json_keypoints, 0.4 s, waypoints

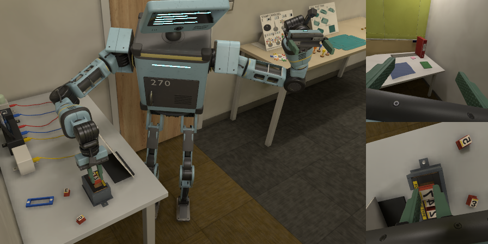R 572 -250 104, 14 11 -98, 61 -79 -1, 23. L 393 499 613, 99 8 -7, 7 -100 -5, 110. Camera 1394 81 994, -81 -1 -58, -5 100 5
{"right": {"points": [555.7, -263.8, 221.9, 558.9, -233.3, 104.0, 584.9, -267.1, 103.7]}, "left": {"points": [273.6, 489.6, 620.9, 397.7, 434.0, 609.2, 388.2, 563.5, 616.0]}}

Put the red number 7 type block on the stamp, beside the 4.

{"right": {"points": [556.6, -263.6, 204.8, 566.6, -241.9, 86.8, 578.9, -258.0, 86.6]}, "left": {"points": [273.9, 489.4, 620.8, 398.0, 433.8, 609.0, 388.5, 563.3, 615.9]}}
